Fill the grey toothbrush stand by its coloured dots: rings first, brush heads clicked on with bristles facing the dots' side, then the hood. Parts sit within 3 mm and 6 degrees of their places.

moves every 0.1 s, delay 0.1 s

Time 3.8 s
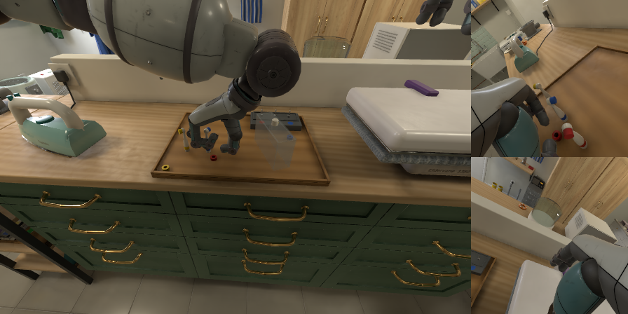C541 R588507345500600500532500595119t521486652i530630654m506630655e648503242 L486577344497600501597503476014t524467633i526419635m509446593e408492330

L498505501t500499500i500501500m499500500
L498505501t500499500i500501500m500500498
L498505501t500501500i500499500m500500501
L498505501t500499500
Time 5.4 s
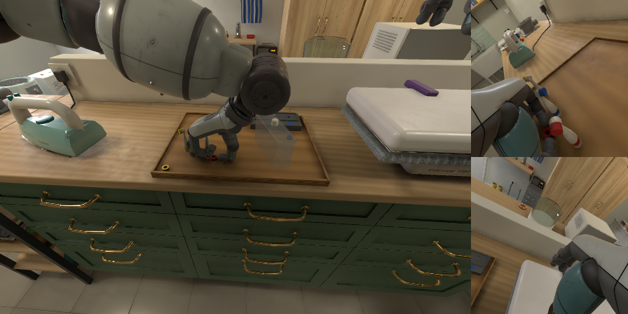C541 R588507345500600500532500595119t521486652i530630654m506630655e647503242 L484585345497600501597503476012t524465633i526419635m508446593e407497332

hold
hold
hold
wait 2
L500501501
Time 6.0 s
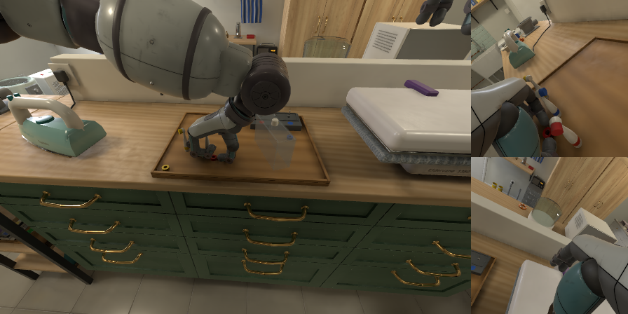C541 R588507345500600500532500595119t521486652i530630654m506630655e647503242 L484585345497600501597503476012t524465633i526419635m508446593e407497332

L500502500t500499500i500501500
L500502500t500495500i500504500
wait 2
Li501504500
hold
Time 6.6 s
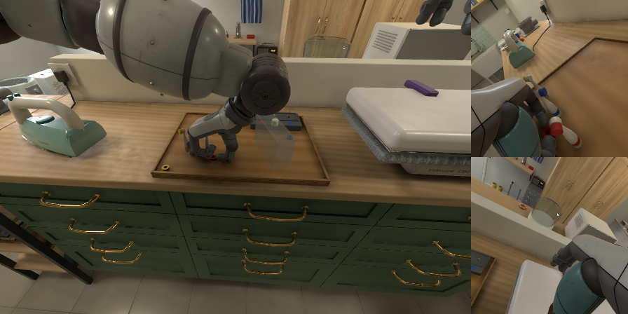C541 R588507345500600500532500595119t521486652i530630654m506630655e648503242 L484585345497600501597503476007t524460633i526422635m508446593e407497332

Li500504501
Lt500498501i500504501
Lt500501500i500501500m500500499
Lt500500499m500500497
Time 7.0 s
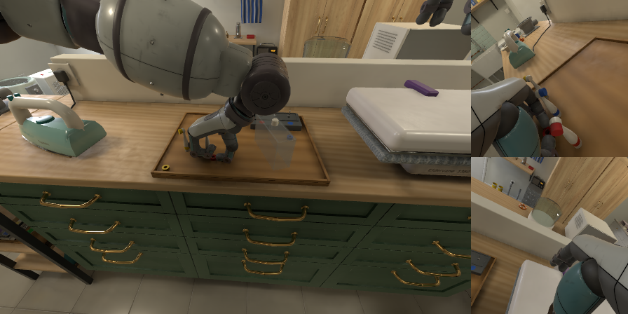C541 R588507345500600500532500595119t521486652i530630654m506630655e647503242 L484585345497600501597503476005t524460633i527425635m508446593e407497332

Lt500498499i500502499m500501496
Lm500500496
Lm500500496
hold
